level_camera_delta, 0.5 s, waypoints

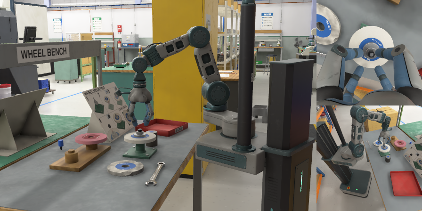R -87 392 1653, 0 100 0, 64 0 77, 47, tips 0 -32 157, 33 0 157, 0 33 158, -33 0 157. Base. Camera 550, 0 19 98, 100 1 0

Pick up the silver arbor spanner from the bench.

R519499453500385499499t500500500i500500500m500500500r500500500 B500500500
